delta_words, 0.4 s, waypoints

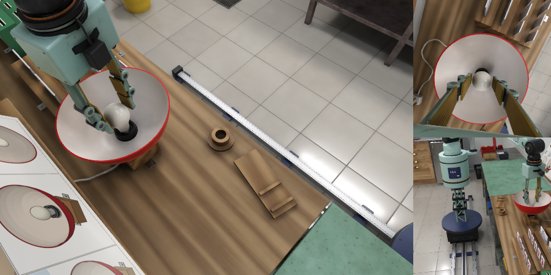R -232 493 359, 0 100 0, 53 0 85, 63. Camera 670, -6 86 50, 100 7 0

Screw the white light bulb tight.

R right 0 cw 13 close 15
